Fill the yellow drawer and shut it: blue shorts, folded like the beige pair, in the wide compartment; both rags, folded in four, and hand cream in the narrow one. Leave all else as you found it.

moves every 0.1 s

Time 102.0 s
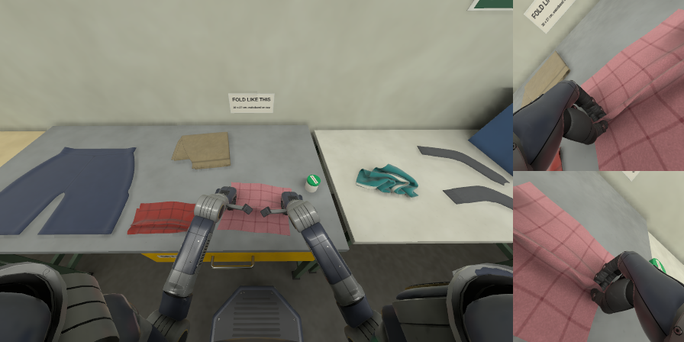C549 R533659332500600505503495600000t516541622i521556624m504558624r487553621l472555610e569632238 L479658338501600505487505401000t516464623i520449626m505448625r487453622l473451609e451633240 E500550

Li500512495m500507498
Lt501482494
Rm500496499 Li499512495
hold
Rt501513495l500499500
Rr500499500 Lt501482493i500513495m501507497
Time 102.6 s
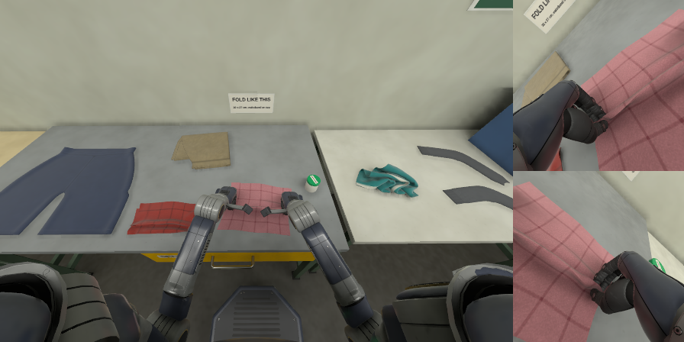C549 R533659332500600505503495600000t516541622i521555624m504557624r487553621l472555610e569632238 L479658338501600505487505401000t516464624i520449626m504448625r487453622l473451609e451633240 E500550

Li500513495
R500503499i499491497 L498503498
R500498499 L499499498t501481493m500508497
R500491500 L499492498498501500500i498512495
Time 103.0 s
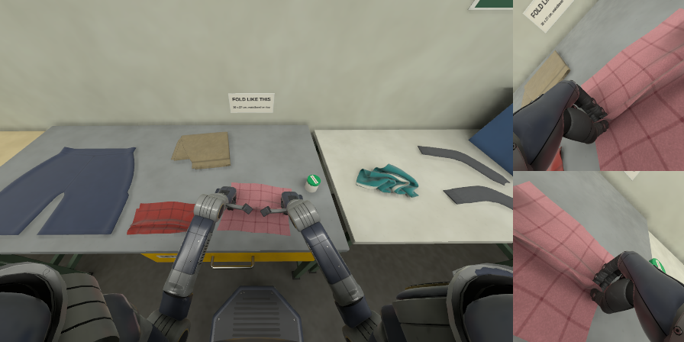C550 R533658332500600504503496600000t516541622i521556625m504557624r487552621l472554610e568632237 L479658337500600504487504401000t517464624i522451625m504450625r487453622l473451609e451633240 E500550

R500483501499499500500 L498484498t501480493
R500479500m501496499 L498480499i498513495
R500479501500498499500 L499479499
R500480503500498499500t501513495i499490496e463499504 L499479500500499501500m501506497
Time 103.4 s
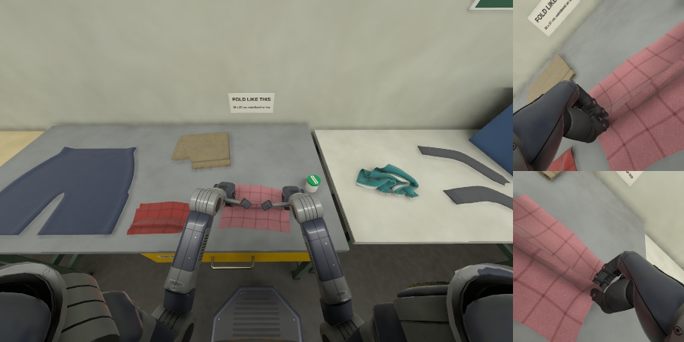C550 R533649332500600503501497600000t516542622i521556625m504556625r487552621l472554610e554633237 L479649337501600503486503401000t518463624i524451625m504451625r487453622l473451609e454633243 E500550

R500480505500498500500r500499500l500499500 L500479502t500480493
R501480507501498500500 L500480503500499500500
R500480508501497500500 L500481504501498500500
R500481509501497500500 L500482504
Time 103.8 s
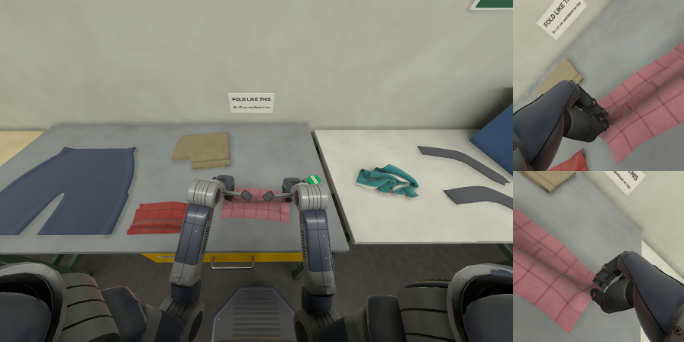C550 R533640336500600504497496600000t516542622i521556625m504556625r487551621l472553610e539632242 L479641339500600504488503401000t518463624i524451625m504451625r487453622l473451609e458633248 E500550

R500483510501498500500 L500482504501499500500
R500485510502498500500 L499483506502499500500
R500485511504498500500 L499486508504499500500
R501487512505498500500 L500488509504499499500
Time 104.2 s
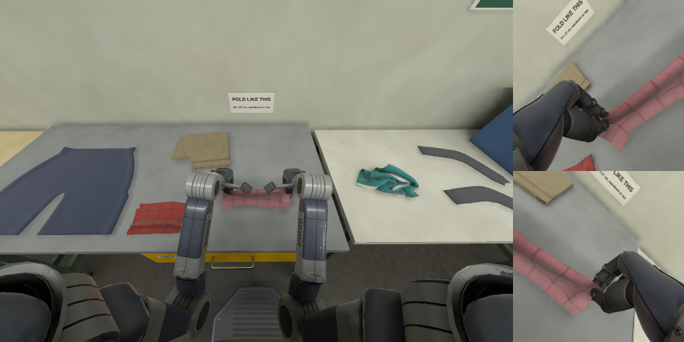C550 R533635340500600507494493600000t516542622i521556625m504556625r487551621l472553610e530628248 L478635341500600507489507401000t518463624i524451625m504451625r487453622l473451609e462632252 E500550

R500490513505498500500 L500489510504499499500
R500493511504499500500 L499492509504499500500
R500495508503499500500 L499495506503499500500
R500496505 L500497503502500500500
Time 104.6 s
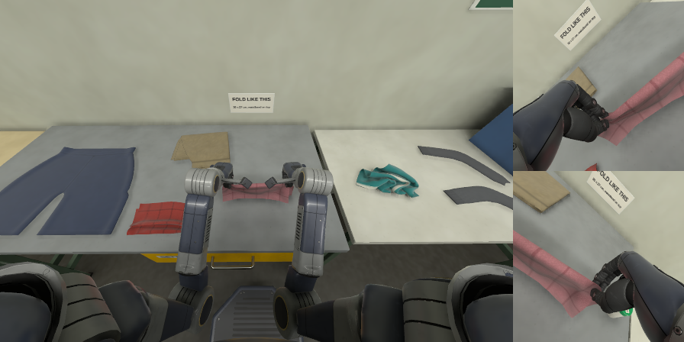C550 R533631346500599512492488599000t516542622i521556625m504556625r487551621l472553610e528627251 L478631346501599512491512401000t518463624i524451625m504451625r487453622l473451609e464632254 E500550

hold
hold
hold
hold
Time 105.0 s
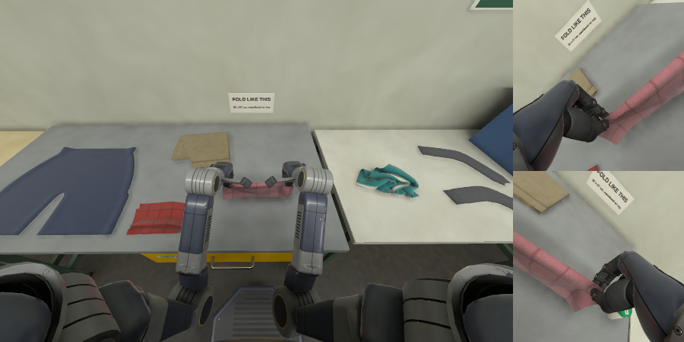C550 R533631346500599513492487599000t516542622i521556625m504556625r487551621l472553610e527627252 L478631346501599512491512401000t518463624i524451625m504451625r487453622l473451609e464632255 E500550

hold
hold
L500500498
hold
hold
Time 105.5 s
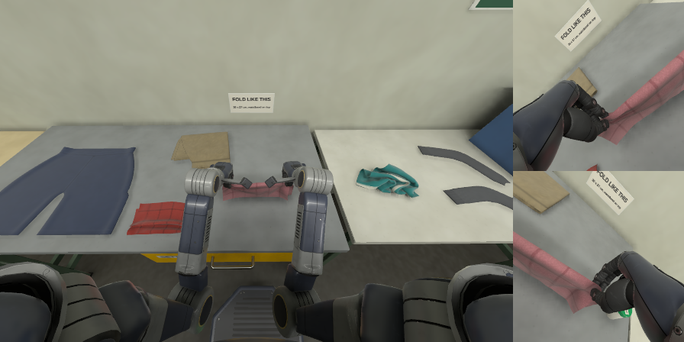C550 R533631346500599513492487599000t516542622i521556625m504556625r487551621l472553610e527627252 L478631346501599512491512401000t518463624i524451625m504451625r487453622l473451609e464632254 E500550

L500499499
R501500499
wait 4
R500495499498500500500 L500495500498499500500
R500491499496500500500 L500491500496499500500
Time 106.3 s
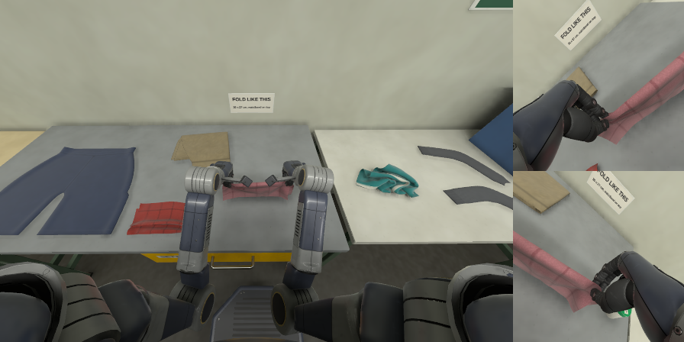C550 R533630346500599511492489599000t516542622i521556625m504556625r487551621l472553610e526626253 L478630346501599510492510401000t518463624i524451625m504451625r487453622l473451609e464631256 E500550

R500490499494500500500e482488517 L500489500495500500500
R500490499494499500500e483487518 L500489500494500500500
R500489499494499500500 L500489500494500500500
R501490499495500500500 L500490500495500501500
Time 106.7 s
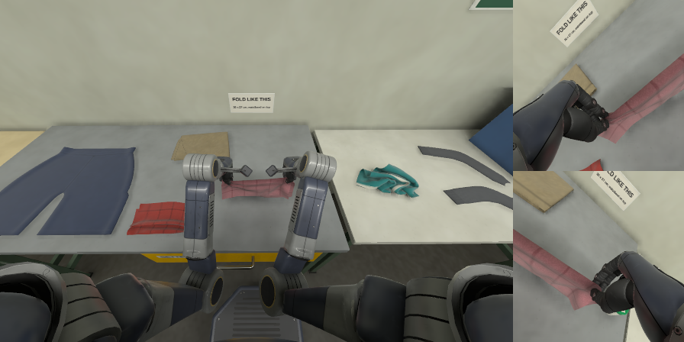C550 R534625346499600502491498600000t516542622i521556625m504556625r487551621l472553610e520621260 L478625346501600502491502400000t518463624i524451625m504451625r487453622l473451609e470628263 E500550

R501493499497500500500 L500493499
L500497498499500500500
hold
hold
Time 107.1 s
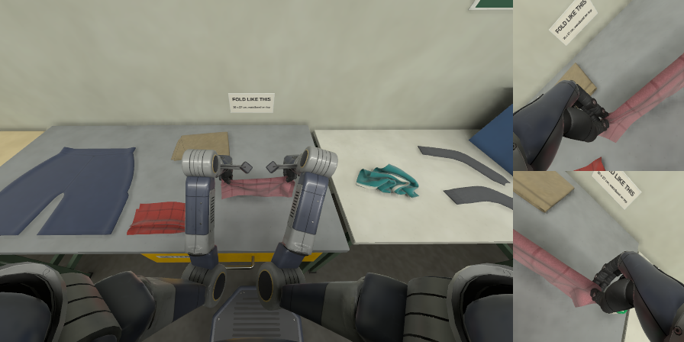C550 R534624346499600500491500600000t516542622i521556625m504556625r487551621l472553610e518619263 L478624346500600500492500400000t518463624i524451625m504451625r487453622l473451609e471627266 E500550

hold
hold
hold
B498500500
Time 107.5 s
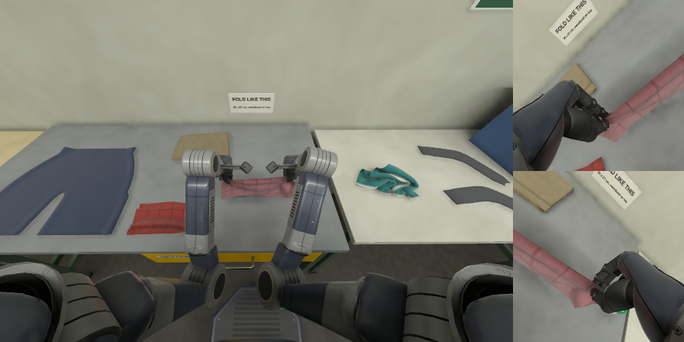C550 R534624346499600500491500600000t516542622i521556625m504556625r487551621l472553610e518619263 L478624346500600500492500400000t518463624i524451625m504451625r487453622l473451609e471627265 E500550

B489500500
B475500501
B460500501
B450500502
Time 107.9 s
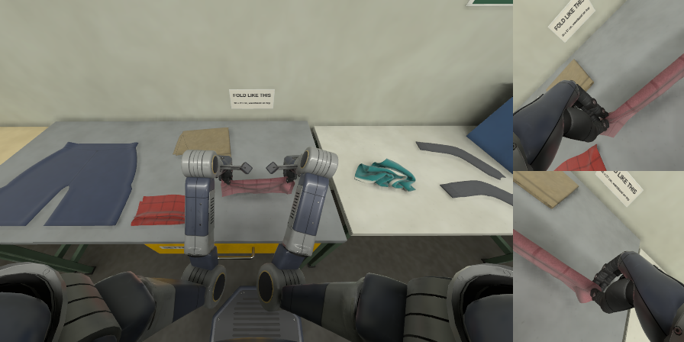C550 R534625344499600500491500600000t516542622i521556625m504556625r487551621l472553610e518619263 L478624344500600500492500400000t518463624i524451625m504451625r487453622l473451609e471627266 E500550

B445500502
B446500502
B452499501
B462499501
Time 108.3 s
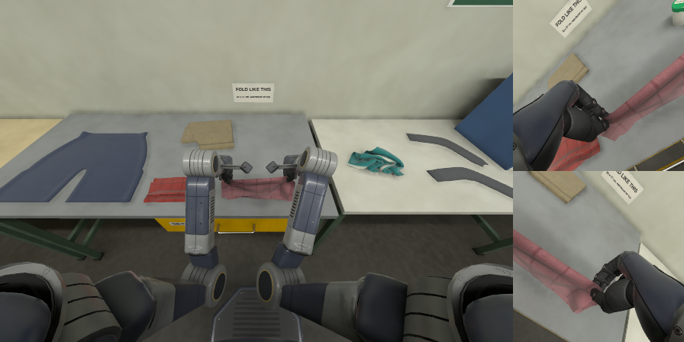C549 R534624347499600500491500600000t516542622i521556625m504556625r487551621l472553610e518620267 L478624347500600501492501400000t518463624i524451625m504451625r487453622l473451609e471627269 E500550

R501502503 B477500501
hold
hold
hold
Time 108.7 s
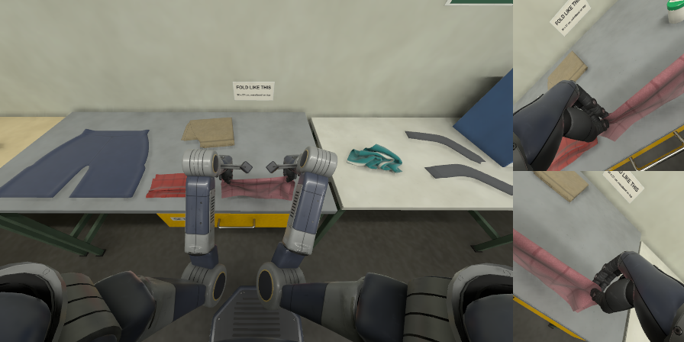C549 R534624346499600500491500600000t516542622i521556625m504556625r487551621l472553610e518620264 L478624346500600501492501400000t518463624i524451625m504451625r487453622l473451609e471627267 E500550

hold
hold
hold
L500499498
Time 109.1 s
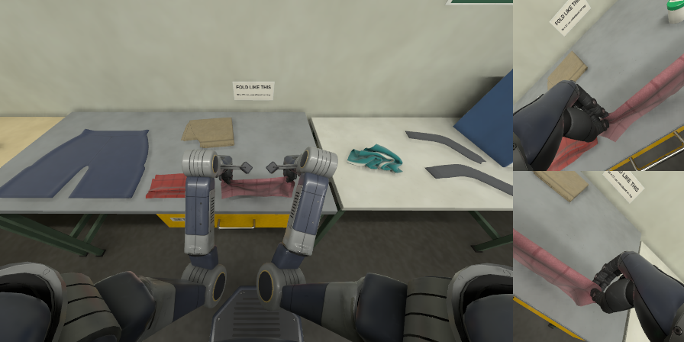C549 R534624346499600500491500600000t516542622i521556625m504556625r487551621l472553610e518620263 L478624346500600500492501400000t518463624i524451625m504451625r487453622l473451609e471627266 E500550

hold
hold
hold
hold
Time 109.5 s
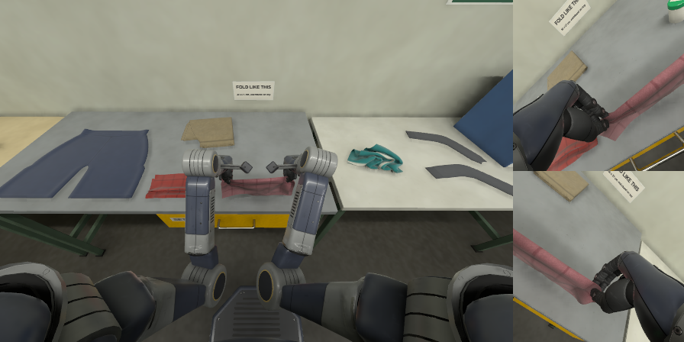C550 R534625346499600500491500600000t516542622i521556625m504556625r487551621l472553610e518620263 L478624346500600500492500400000t518463624i524451625m504451625r487453622l473451609e471627265 E500550

hold
hold
hold
hold
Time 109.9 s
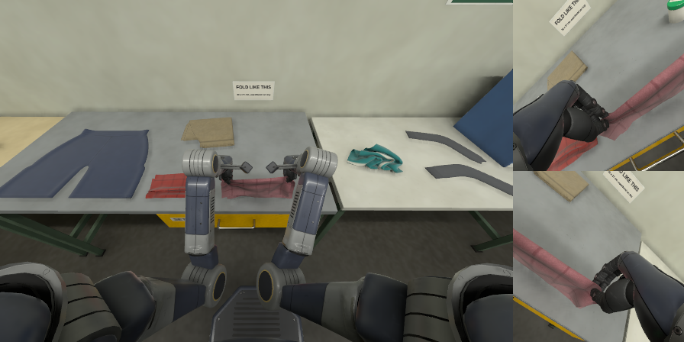C550 R534624346499600500491500600000t516542622i521556625m504556625r487551621l472553610e518620263 L478624346500600500492500400000t518463624i524451625m504451625r487453622l473451609e471627266 E500550

hold
hold
hold
hold
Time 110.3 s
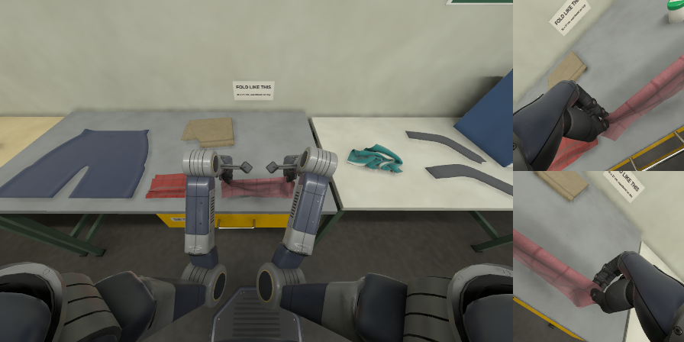C550 R534624346499600500491500600000t516542622i521556625m504556625r487551621l472553610e518620263 L478624346500600500492500400000t518463624i524451625m504451625r487453622l473451609e471627266 E500550

hold
hold
hold
hold
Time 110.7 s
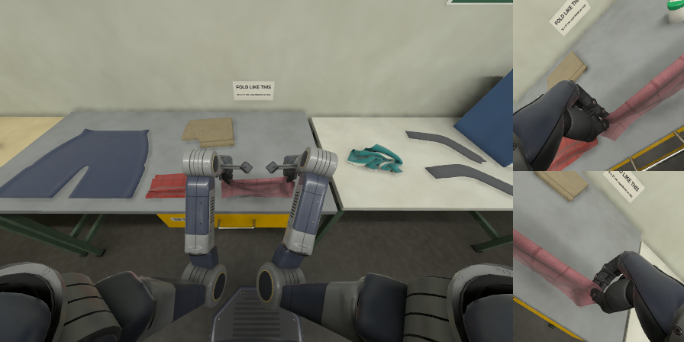C550 R534625346499600500491500600000t516542622i521556625m504556625r487551621l472553610e518620263 L478624346500600500492500400000t518463624i524451625m504451625r487453622l473451609e471627265 E500550

hold
hold
hold
hold
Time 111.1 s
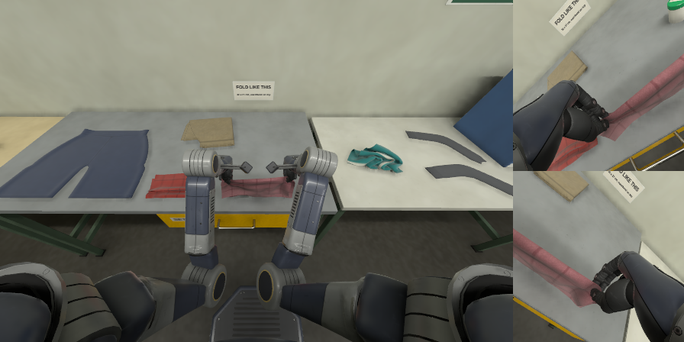C550 R534624346499600500491500600000t516542622i521556625m504556625r487551621l472553610e518620263 L478624346500600500492500400000t518463624i524451625m504451625r487453622l473451609e471627265 E500550

hold
hold
hold
hold
